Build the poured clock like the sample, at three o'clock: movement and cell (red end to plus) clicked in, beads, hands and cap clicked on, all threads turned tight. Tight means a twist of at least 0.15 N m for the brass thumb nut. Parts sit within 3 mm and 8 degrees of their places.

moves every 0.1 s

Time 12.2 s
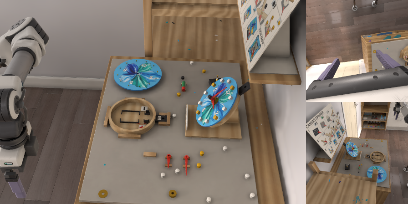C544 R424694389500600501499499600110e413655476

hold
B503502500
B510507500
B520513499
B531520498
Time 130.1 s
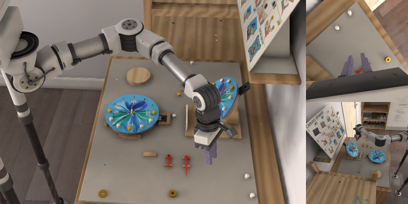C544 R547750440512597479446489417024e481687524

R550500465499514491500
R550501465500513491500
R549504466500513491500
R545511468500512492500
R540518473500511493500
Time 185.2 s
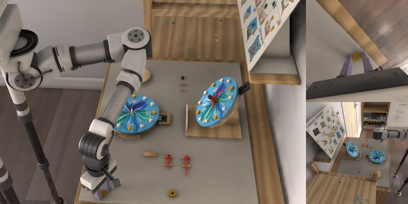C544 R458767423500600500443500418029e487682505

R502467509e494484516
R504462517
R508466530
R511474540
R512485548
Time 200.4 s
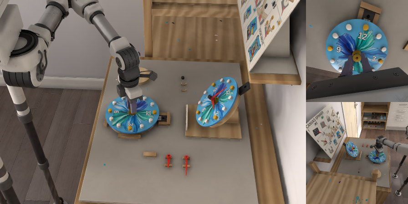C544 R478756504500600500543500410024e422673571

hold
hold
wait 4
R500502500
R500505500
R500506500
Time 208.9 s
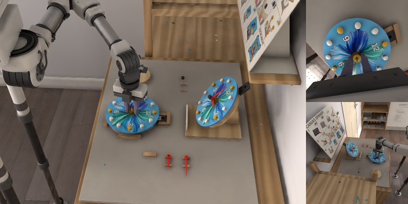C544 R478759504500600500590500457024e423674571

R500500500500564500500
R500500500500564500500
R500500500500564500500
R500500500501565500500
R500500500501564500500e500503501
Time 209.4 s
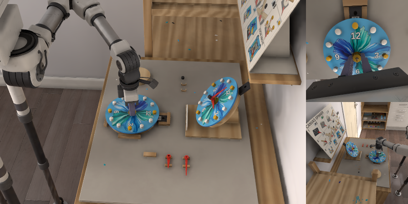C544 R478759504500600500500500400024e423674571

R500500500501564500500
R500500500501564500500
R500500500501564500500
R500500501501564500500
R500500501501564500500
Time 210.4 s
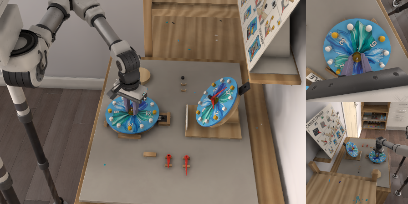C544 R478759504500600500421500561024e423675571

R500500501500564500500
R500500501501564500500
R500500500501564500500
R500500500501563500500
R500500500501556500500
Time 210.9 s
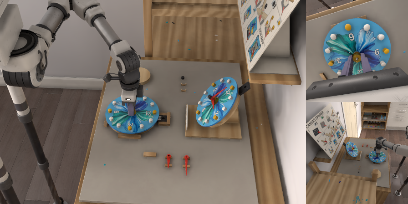C544 R478759504500600500520500598024e423675571

R500500500501545500500
R500500500500527500500
hold
hold
hold
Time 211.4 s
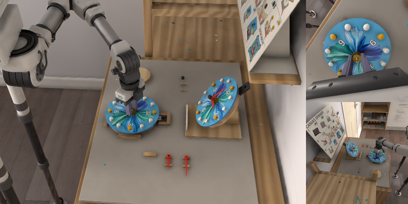C544 R478759504500600500558500581024e423675571

R500500500500500499510
R500500500500500499507
hold
hold
R500500500501500500500
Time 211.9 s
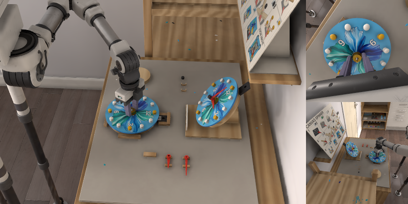C544 R478759504500600500559500581031e423675571

hold
R500500500500491500500
R500500500500476500500e500505501
R500500500500459500500
R500500500499446500500
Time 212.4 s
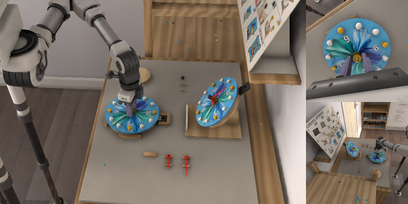C544 R478759504500600501523500597031e423676571

R500500500499439500500
R500500500499436500500
R501500500500436500500
R500500500500436500500
R500500500499436500500
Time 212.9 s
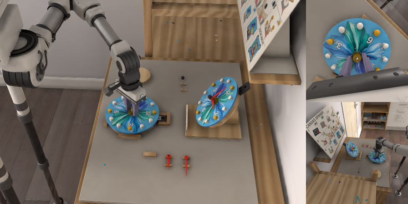C544 R478759504500600500423500564031e423675571

R500500500499436500500
R500500500499436500500
R500500500500436500500
R500500500500436500500e500503501
R500500500500436500500
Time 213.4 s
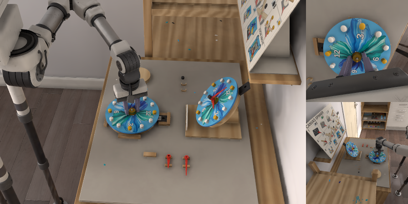C544 R478759504500600500409500459031e423675571

R500500500499436500500
R500500500499436500500
R500500500500436500500
R500500500500436500500
R500500500500436499500
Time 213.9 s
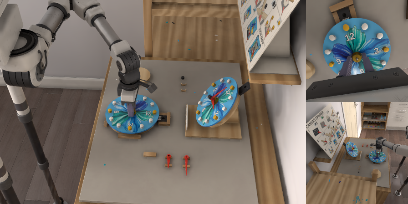C544 R478759504500600500497500400031e423675571

R500500500500436499500
R500500500499436500500
R500500500499436500500
R500500500499436500500
R500500500500436500500e501502500
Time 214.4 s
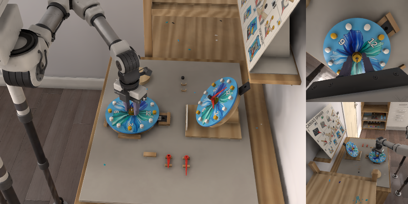C544 R478759504500600500589500454031e423674571

R500500500500440500500
R500500500500449500500
R500500500499464500470
R500500500499482500500
R500500500500495500500
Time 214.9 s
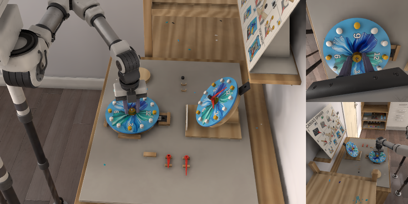C544 R478759504500600500599500516025e423675571

hold
hold
hold
R500500500500509500500
R500500500500524500500
R500500500501541500500
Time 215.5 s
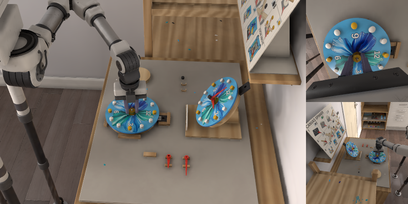C544 R478759504500600500600500502024e423675571

R500500500501554500500
R500500500501561500500
R500500500500564500500
R500500500500564500500e498502501
R500500500501564500500
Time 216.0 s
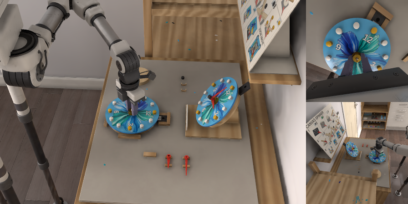C544 R478759504500600500553500415024e423674571

R500500500501564500500
R500500500501564500500
R500500500501564500500
R500500500501564500500
R500500500501564500500e500502501
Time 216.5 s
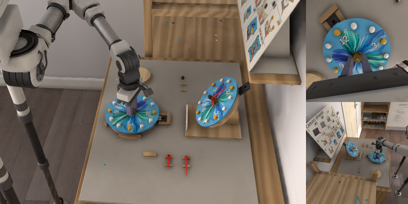C544 R478759504500600499447499415024e423674571

R500500500501564500500
R500500500501565500500
R500500501501565500500
R500500501501564499500
R500500501501564499500
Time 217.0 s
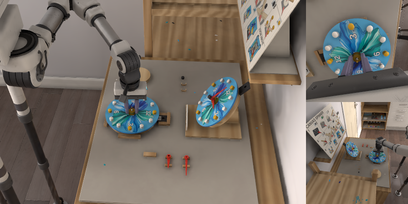C544 R478759504499600499401499510023e423675571

R500500500501564499500
R500500500501564500500
R500500500501564500500e500502501
R500500500500564500500
R500500500501564500500
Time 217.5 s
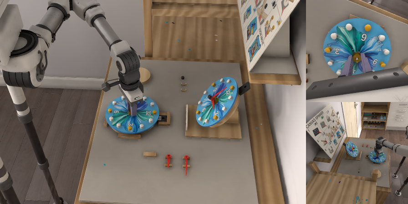C544 R478759504500600500466500594023e423675571

R500500500501564500500
R500500500501560500500
R500500500501551500500
R500500500501536500500
R500500500501518500500
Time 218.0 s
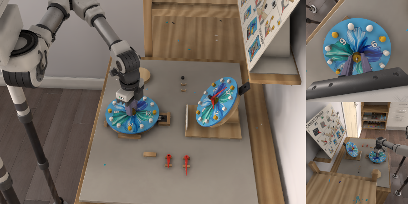C544 R478759504500600500555500584023e423675571

hold
hold
R500500500500500500510
R500500500500500500507
hold
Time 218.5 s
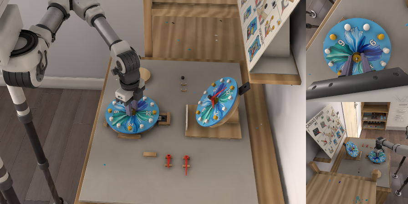C544 R478759504500600500559500581026e423675571

hold
R500500500500497500500
R500500500500484500500
R500500500500468500500
R500500500500452500500e500504501
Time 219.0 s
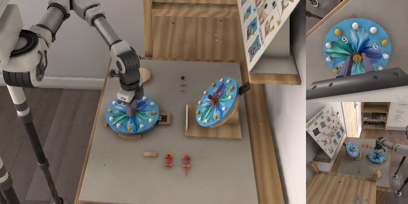C544 R478759504500600500532500595030e423674571

R500500500500442500500
R500500500500437499500
R500500500500436499500
R500500500499436500500
R500500501499436500500
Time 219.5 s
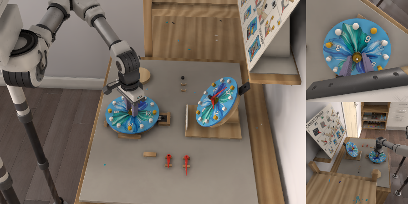C544 R478759504500600500431500572030e423675571

R500500500499436500500
R500500500499436500500
R500500500499436500500
R500500500500436500500
R500500500500436500500e501503500
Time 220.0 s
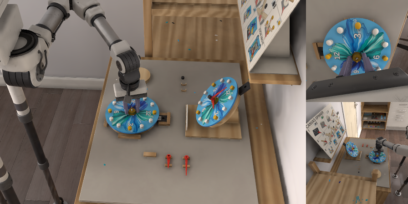C544 R478759504500600500405500470030e423674571

R500500500500436500500
R500500500499436500500
R500500500499436500500
R500500500500436500500
R500500500500436500500
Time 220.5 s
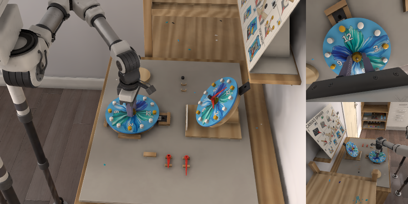C544 R478759504500600500486500401030e423675571

R500500500500436500500
R500500500500436499500
R500500500500436500500
R500500500499436500500e498502501
R500500500499436500500
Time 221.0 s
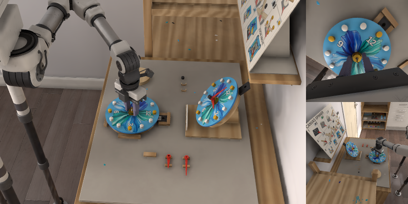C544 R478759504500600500583500444030e423675571

R500500500500437500500
R500500500500444500500
R500500500500455500470
R500500500500473500500
hold
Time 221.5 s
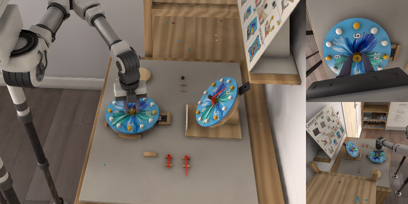C544 R478759504500600500599500516026e423674571

hold
hold
hold
R500500500500503500500
R500500500500516500500e499504501
R500500500500533500500
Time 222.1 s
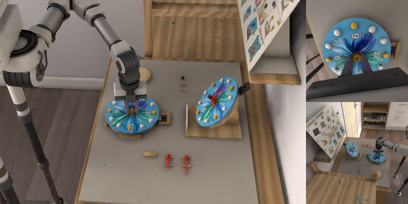C544 R478759504500600500600500502023e423675571

R500500500500549500500
R500500500500558500500
R500500500500563500500
R500500500501564500500
R500500500501564500500
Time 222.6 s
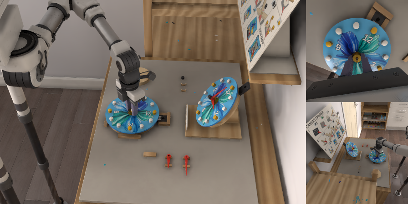C544 R478759504500600500553500415023e423675571

R500500500501564500500
R500500500501564500500
R500500500501564500500
R500500500501564500500
R500500500501564500500e500503501
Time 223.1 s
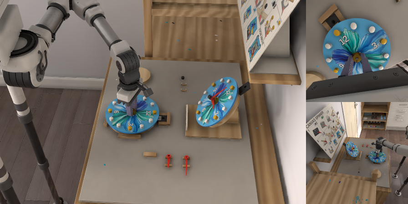C544 R478759504500600499447500415023e423675571

R500500500501564500500
R500500501501564500500
R500500501501565500500
R500500501501565500500
R500500500501564499500
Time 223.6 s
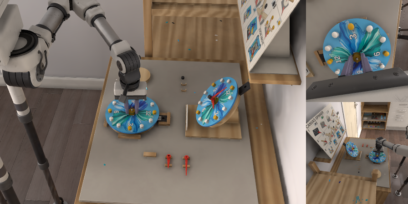C544 R478759504499600499401499511023e423675571

R500500500501564499500
R500500500501564499500
R500500501501564500500
R500500501501564500500e500504501
R500500500501564500500
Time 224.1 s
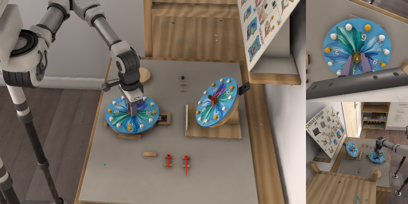C544 R478759504500600500466500594023e423675571

R500500500501564500500
R500500500501563500500
R500500500501556500500
R500500500501545500500
R500500500501527500500
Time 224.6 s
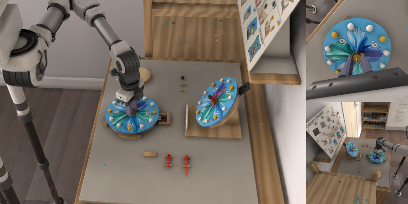C544 R478759504500600500556500583023e423675571

hold
hold
hold
R500500500500500500510
R500500500500500500507
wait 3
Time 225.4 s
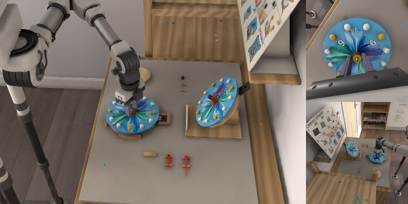C544 R478759504500600500559500581030e423675571

hold
R500500500500491500500
R500500500500476500500
R500500500500459500500
R500500500500446500500
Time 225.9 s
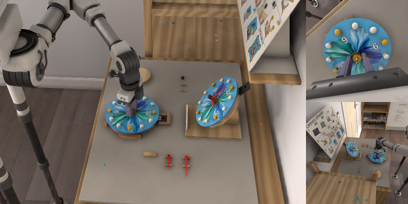C544 R478759504500600500533500595030e423675571

R500500500500439500500e499502501
R500500500499437500500
R500500500499436500500
R500500500500436500500
R500500500500436500500
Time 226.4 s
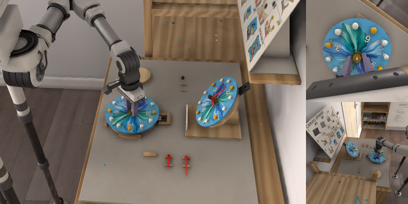C544 R478759504500600500431500573030e423675571

R500500500499436500500e498501501
R500500500499436500500
R500500500500436500500
R500500500500436500500e500503501
R500500500500436500500
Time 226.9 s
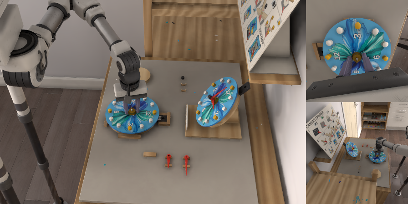C544 R478759504500600500405500470030e423675571

R500500500499436499500
R500501500500436499500
R500500500500436500500
R500500500499436500500
R500500500499436500500
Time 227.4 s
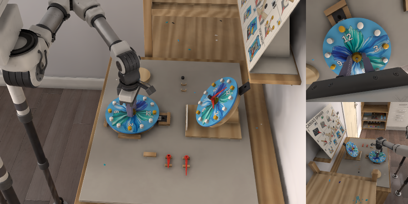C544 R478759504500600500485500401030e423675571

R500500500499436500500
R500500500500436500500
R500500500500436500500
R500500500500436500500
R500500500499436500500
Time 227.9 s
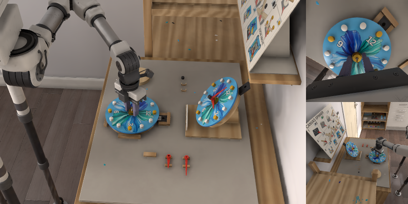C544 R478759504500600500582500443030e423675571

R500500500499440500500e498503501
R500500500500448500500
R500500500500464500470
R500500500500483500500
R500500500500495500500
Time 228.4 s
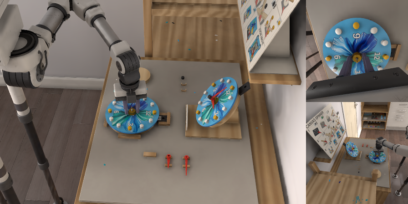C544 R478759504500600500599500515025e423675571

hold
hold
hold
R500500500500507500500
R500500500500518500500
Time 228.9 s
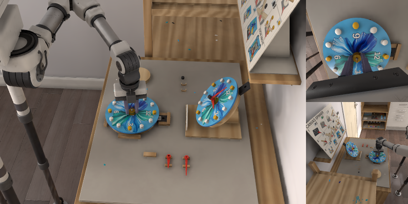C544 R478759504500600500600500509023e423675571

R500500500500533500500
R500500500500548500500
R500500500501557500500
R500500500501561500500
R500500500501561500500
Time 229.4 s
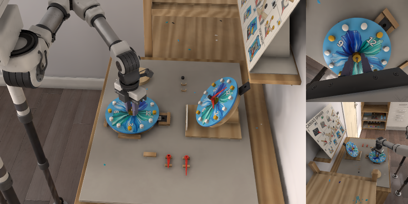C544 R478759504500600500570500428023e423675571

R500500500500561500500e499503501
R500500500500561500500
R500500500500562500500
R500500500501562500500
R500500500501562500500
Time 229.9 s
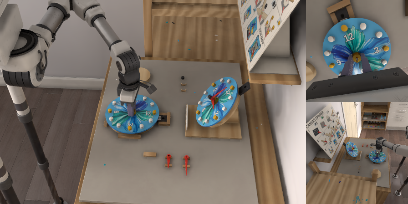C544 R478759504500600500471500404023e423675571

R500500500500561500500
R500500500500561500500
R500500500501561500500e500504501
R500500500501562500500
R500500500500562500500
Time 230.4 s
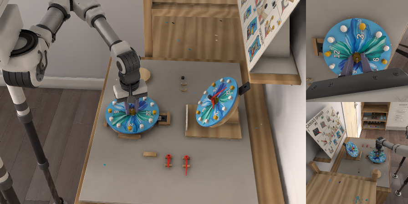C544 R478759504499600500402499479023e423676571

R500500501500562499500
R500501501500561499500
R500501501501561500500
R500501500501561500500
R500501500501562500500
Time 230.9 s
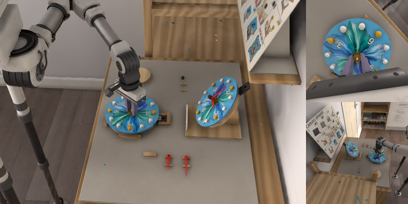C544 R478759504500600500435500576022e423675571

R501501501501562500500
R501501501501561500500
R501501500501555500500
R501501500501544499500e500504501
R500501500500529500500
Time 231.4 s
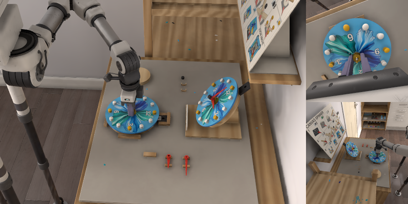C544 R478759504500600500519500598022e423675571

R500501500500514500500
hold
hold
R500501500500501500514
hold
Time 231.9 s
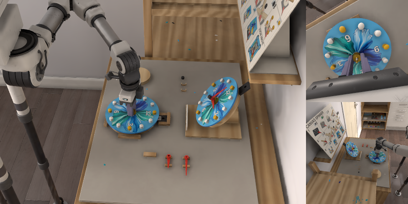C544 R478759504500600500526500596025e423675571

hold
hold
R500500500
hold
hold
R500500500500500500464
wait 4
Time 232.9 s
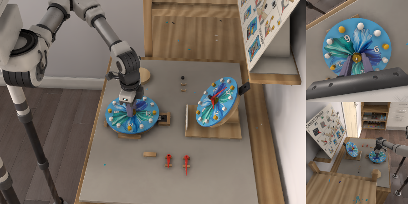C544 R478759504500600500527500596026e423675571

hold
hold
hold
R501501500500509500500
R501501500500524500500
R501501500501529500500
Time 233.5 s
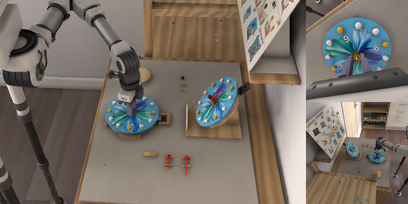C544 R478759504499600500538500592022e423675571

R501501500501519499500
R501501500500508499500
hold
hold
R500501500500502500513
hold
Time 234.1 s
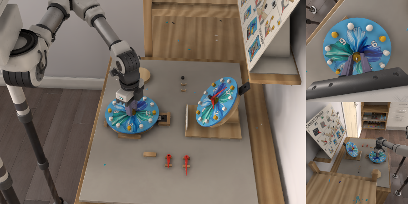C544 R478759504500600500552500585022e423675571

hold
hold
hold
hold
hold
hold
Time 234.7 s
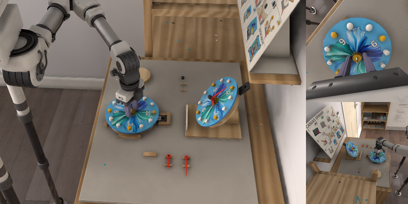C544 R478760504500600500553500585035e423675571

R500489500
R501478499500499500500
R505472494500492500500
R509474486500483500491
R517481476500471500500
